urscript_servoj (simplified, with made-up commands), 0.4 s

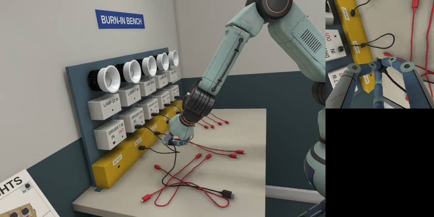R joints -32 25 110 -80 43 -29, 522 160 931, 61 -34 -72, -35 69 -63, 9, tips 0 -6 143, 14 5 145, -15 4 145. Torso joints 229. Base. Camera 180 926 1298, 41 -87 -27, -91 -39 -13
servoj([-0.5589, 0.4313, 1.9285, -1.3988, 0.7492, -0.4981])
rq_move(240)
set_thumb([0.000, -0.006, 0.143])
set_index([0.014, 0.005, 0.145])
set_middle([-0.015, 0.004, 0.145])
set_torso([0.229])
set_base([0.000, 0.000, 0.0000])

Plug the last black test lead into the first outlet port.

servoj([-0.5018, 0.5772, 1.8277, -1.8414, 0.5813, -0.6917])
rq_move(238)
set_thumb([0.000, -0.001, 0.141])
set_index([-0.019, -0.004, 0.121])
set_middle([0.018, -0.004, 0.122])
